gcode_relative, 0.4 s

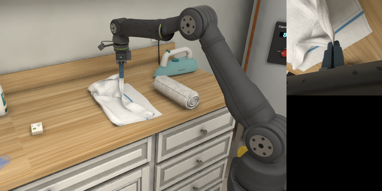R 594 -393 101, 0 1 -100, 30 -95 -1, 3. Camera 271 727 595, 17 -87 -46, -98 -20 1

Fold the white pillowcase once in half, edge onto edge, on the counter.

G91 G1 X-12.0 Y-53.5 Z-42.2 A-0.1 B0.2 C19.6 S0.0
